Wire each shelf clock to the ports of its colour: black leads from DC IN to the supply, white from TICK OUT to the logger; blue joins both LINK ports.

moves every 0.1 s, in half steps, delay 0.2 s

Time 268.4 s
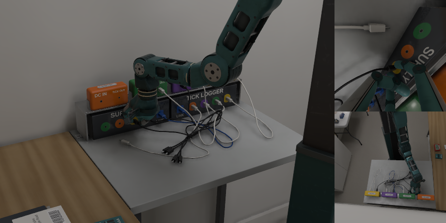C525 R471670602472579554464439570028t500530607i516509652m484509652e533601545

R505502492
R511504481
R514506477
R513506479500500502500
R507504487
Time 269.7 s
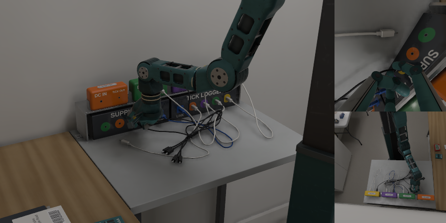C525 R474671598471579554464439570017t500530607i509505651m491505651e537603542

hold
hold
Rt500500499
Ri482490486
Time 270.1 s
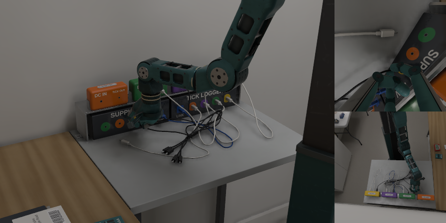C525 R474671598471579554464439570015t500530607i507504649m492505650e537603542

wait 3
R498500500
R496500502
R494500504
R495498508
R491498513
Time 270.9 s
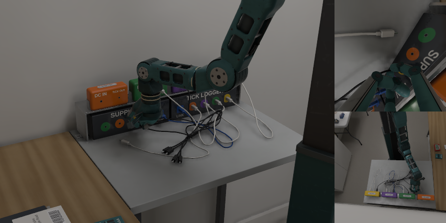C525 R474672598471579554464439570015t500530606i507504649m492505650e537603542

R489498519
R486496523
R484496525
R486496523
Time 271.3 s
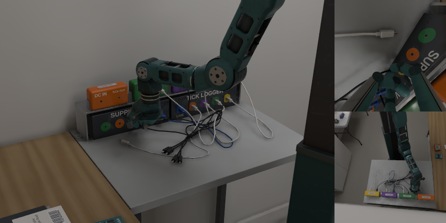C525 R473672598472580554464439571015t500530606i507504649m492505649e536602543

R486494523t500500501
hold
hold
hold
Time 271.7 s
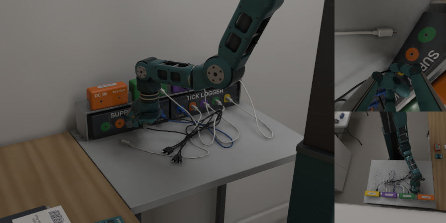C525 R473672599472580553463440571015t500530606i508504649m492505649e534601544

R491494515
R494496506
R498496500
R502498496
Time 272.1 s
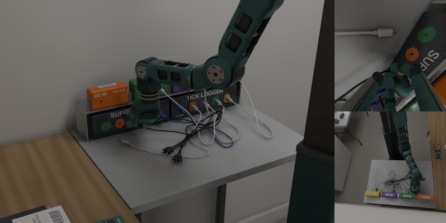C525 R473672599472580554464439571015t500530607i507504649m492505649e535602543

hold
R502498498
hold
hold
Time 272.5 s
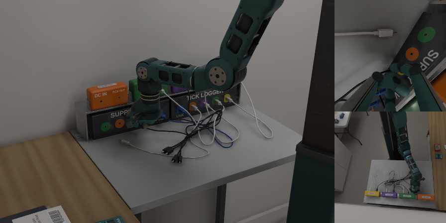C525 R473672599471579554464439570015t500530607i507504649m492505649e536602542

Ri499500498m503498496
Ri510506499m490506499
hold
Rt500500499i510506498m490506498
Ri510506502m491505502
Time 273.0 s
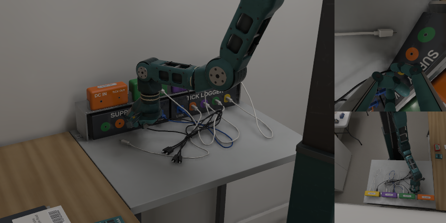C525 R473672599471579554464439570021t500530607i511507648m488507648e536602542

Ri505503504m497502503
Ri501500505m500500505
hold
Rt500500501
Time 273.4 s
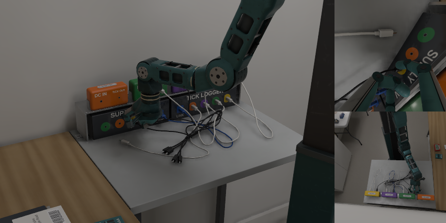C525 R473671598471579554464439570036t500530606i522513650m479512650e536602542

hold
Ri499499500
hold
R500498498
R503484488500494500500
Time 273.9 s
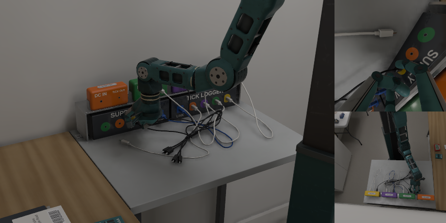C525 R473671598471579554464439570033t500530607i519511652m481511652e536602542

R508470473500486498500
R503474462500476498500
R493490454502468500500
R481508453502464500500
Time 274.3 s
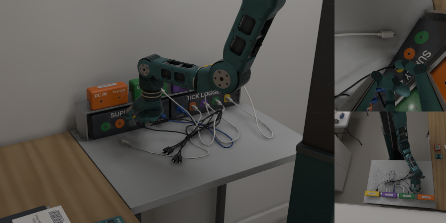C525 R474668595468579552459439568032t500530607i519511652m481511652e539603540

R475520454500462500500
R475528460500464500500
R480534465500468500500
R485536479500478500500
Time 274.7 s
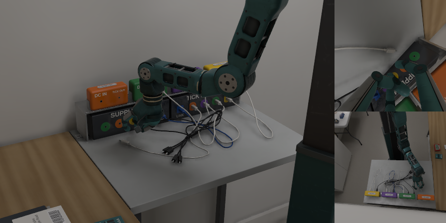C525 R469670584455579541441439553032t500530607i519511652m481511652e541605536

R489536491498486500500
R492532495498490500500
R489524491500488500500
R487514481500480500500
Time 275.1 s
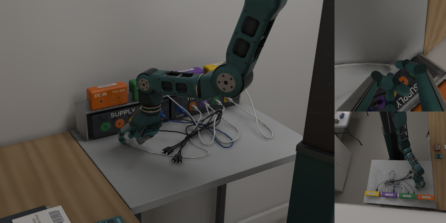C525 R466678581450579535435439546032t500530607i519511652m481511652e539604537

R486504475500476500500
R486500471500474500500
R488500469500472500500
R490500467500472500500
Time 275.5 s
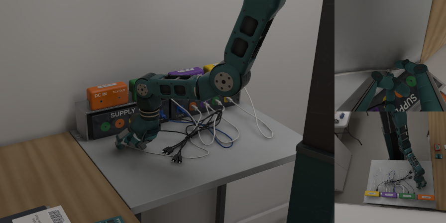C525 R463679576445579527429439535032t500530607i519511652m481511652e538604537

R490500465500474500500
R491500462500474500500
R493500462500472500500
R495498460500472500500
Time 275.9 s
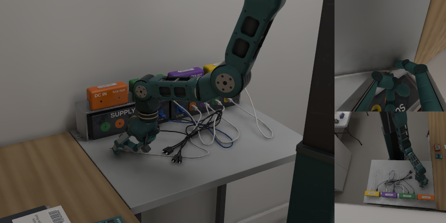C525 R461680569441579517424439522032t500530607i519511652m481511652e539604536

R495498460500474500500
R497500462498476500500
R498502466498478500500
R499500478500486500500
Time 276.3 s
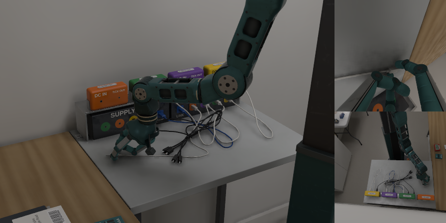C525 R460679561439579506421439507032t500530607i519511652m481511652e540605534

hold
hold
hold
hold
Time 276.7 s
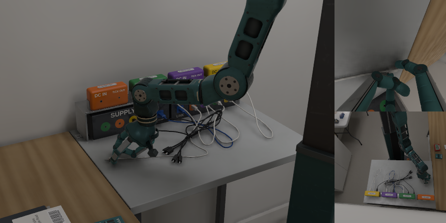C525 R460679557439579500421439500032t500530607i519511652m481511652e540605533

R504482504500496500500
R509462507500490500500
R523454514500480500500
R542460521500470500500
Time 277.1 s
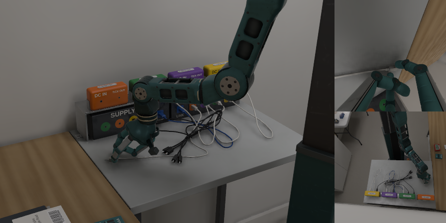C525 R461676557439579498421439498032t500530607i519511652m481511652e541605533

R560474528500462500500
R568486531500456500500
R574492531500454500500
R574492531500452500500
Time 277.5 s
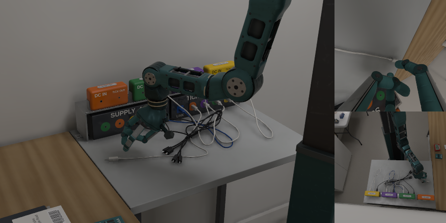C525 R472670562441579483424439478032t500530607i519511652m481511652e548606533

R574494531500454500500
R572494531500454500500
R570494531500454500500
R566494530500456500500
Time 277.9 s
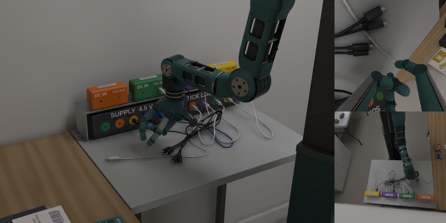C525 R488668568450579464436438455032t500530607i519511652m481511652e551607534

R554496524500464500500
R539496515500474500500
R520498507502486500500
hold
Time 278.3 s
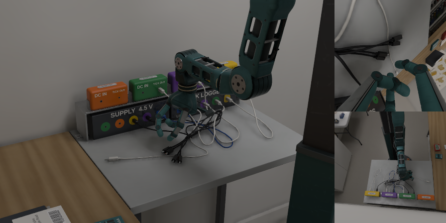C525 R499667573460578452450438440032t500530607i519511652m481511652e552606537

hold
hold
R500500500
hold
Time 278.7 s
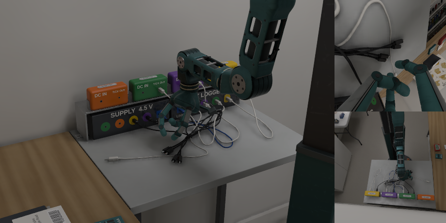C525 R500667573461579452451438438032t500530607i519511652m481511652e552606536

hold
R488512497504502496500
R474524494508506493500
R465530492509506491500
R465530492509506491500
R472532496509506491500
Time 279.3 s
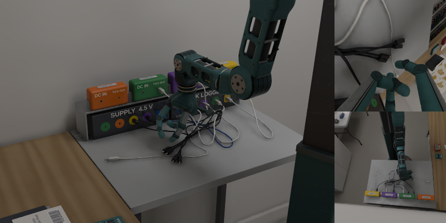C525 R497670572463581455448442438032t500530607i519511652m481511652e550606537

R482532497508506493500
R492530501
R502526502
R508516501
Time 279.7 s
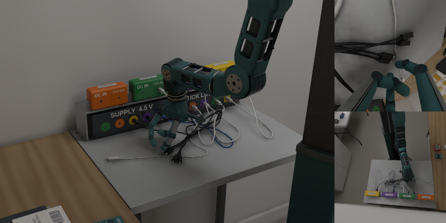C525 R492676572466586461442448437032t500530607i519511652m481511652e548606537

R512506501
R516502497i500500501
R518502493m503498500
R518502493i500500501m504498500
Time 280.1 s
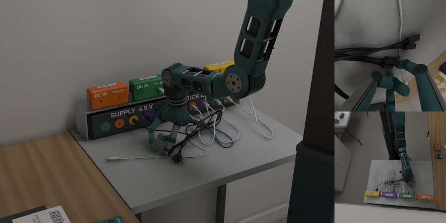C525 R493679572465586462442448437033t500530607i519511652m480512653e548606537

R514504495m504498500
R508504501i501501501m505497499
R505504508m506497498
R509502513m506496497
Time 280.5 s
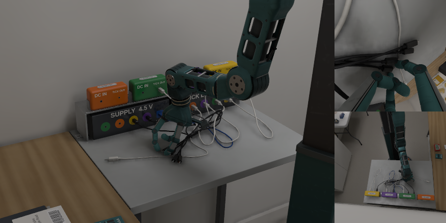C525 R495679572465586462442448437033t500530607i518511653m480511654e550606536

R513502517
R517502517i498499498m497502500
R517500515i496498497m493504502
Ri495497496
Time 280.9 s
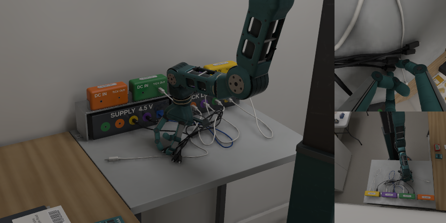C525 R497679574465586462442448437030t500530607i521512654m485508651e550606537

Ri495497497m494504502
Ri497498499m499500500
Ri501500502m502499500
Ri503502502m503498499
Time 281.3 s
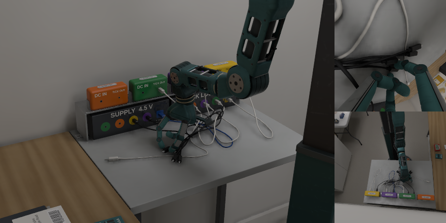C525 R499679576466586462442449437032t500530607i516509650m478513653e550606537

Ri503502502
Rm502499499
hold
Ri491495500m509495500
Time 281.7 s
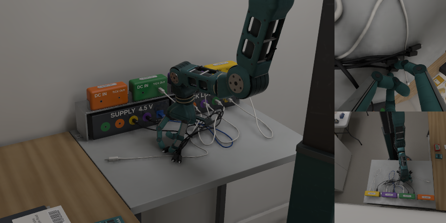C525 R499679576466586462442449437032t500530607i518510652m481511652e550606537

Ri484491495m516491495
Ri483490494m516491494
Ri484491492m518489490
Ri486492492m520489487
hold
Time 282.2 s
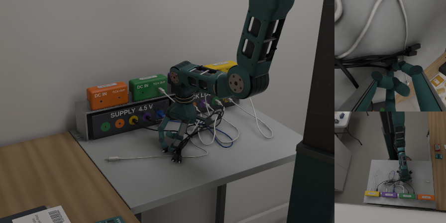C525 R499679575466586462442449437021t500530607i512507652m488507652e550606537

hold
Rm518490488
Rt500499498i485491491
Rt500499499m517491489
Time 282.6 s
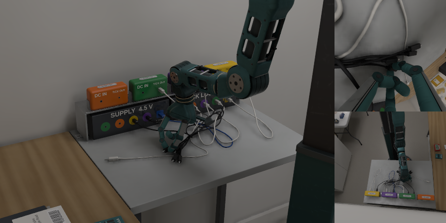C525 R499679576466586462442448437020t500530607i512507652m490506651e550606537

hold
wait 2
R496490500500504500500
R490478501500508500500
R476472500500522502500
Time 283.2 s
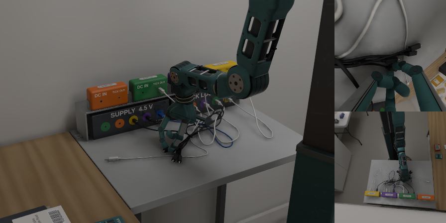C525 R499679576466586462442448437020t500529606i512507652m490506651e550606537

R464474494500534502500
R455478491500544500500
R453480491500548500500
R455484493500544500500
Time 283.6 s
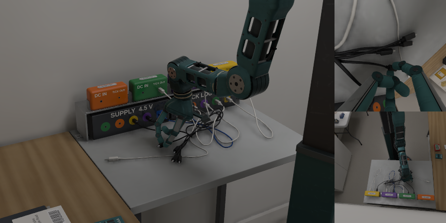C525 R493673575459586469432448448020t500529606i512507652m490506651e549606536

R464486494498536500500
R480492497498522500500
hold
hold
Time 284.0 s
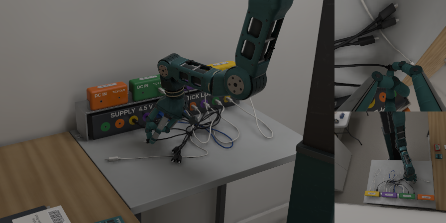C525 R485671574452586481420449468020t500529606i512507652m490506651e548606536

R500500500
hold
hold
hold
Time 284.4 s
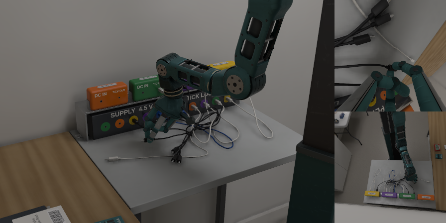C525 R484670574451586482419448471020t500529606i512507652m490506651e548606536

hold
R490500501500520500500
R478498503500540500500
R470498504502552500500
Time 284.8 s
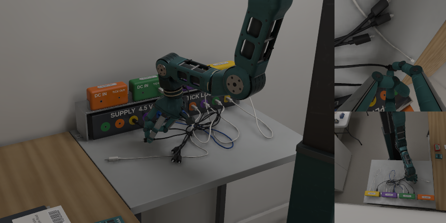C525 R484670574451586483419448472020t500529606i512507652m490506651e548606536

R468496506500556500500
R466496506500558500500
R466496506500560500500
R468498508500560500500
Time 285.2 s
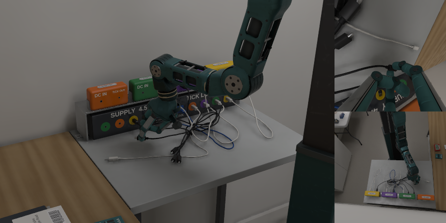C525 R478670576448586502414448504020t500529606i512507652m490506651e546606536

R469500512500558500500
R471500518500556500500
R473500520500554500500
R475500522500554502500
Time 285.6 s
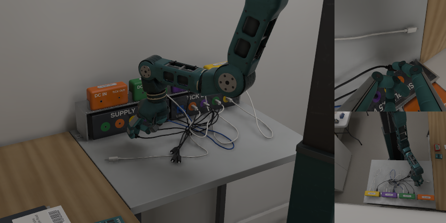C525 R472669579454586524423449538020t500529606i512507652m490506651e541605537

R476502524498552502500
R474504530498548500500
R472504536500542500500
R474504538500532500500
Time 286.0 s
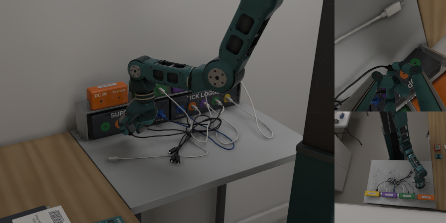C525 R466670585467586540446449566020t500529606i512507652m490506651e532601541

R480502535500520500500
R488500523
R497500508500502500500
hold
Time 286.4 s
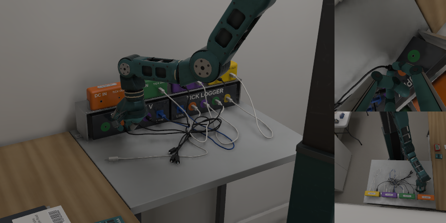C525 R462671592475586545457448574020t500529606i512507652m490506651e525597546

hold
hold
hold
R498498506500494500500
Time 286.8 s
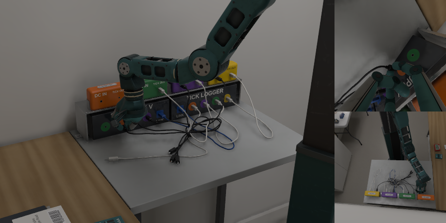C525 R462671592475586545457448574020t500529606i512507652m490506651e525597546

R497498510500488500500
R497498512500490500500
R497498510
hold
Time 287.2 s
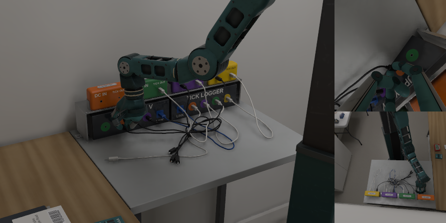C525 R462670593472586543454448572020t500529606i512507652m490506651e524597547

R498500502
R498500500
hold
hold
hold
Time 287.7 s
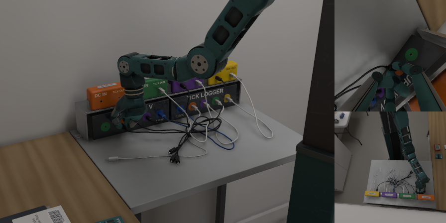C525 R461670594472586543453449572020t500529606i512507652m490506651e523596548

R498500502
R496500506
R495500508
R495500508
R495500508
R493500513
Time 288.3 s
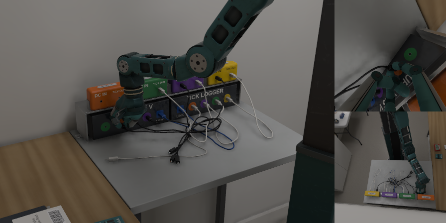C525 R461670595472586543453449572020t500529606i512507652m490506651e522595549

R491500515
R491498517502500502500
R491498515
hold
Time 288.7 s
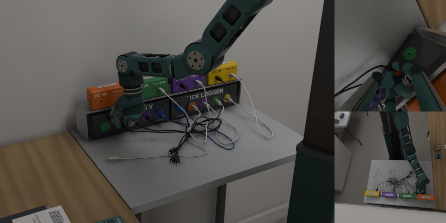C525 R460670596472586543453449572019t500529606i512507652m490506651e521594550

hold
hold
R498500502
R502500496
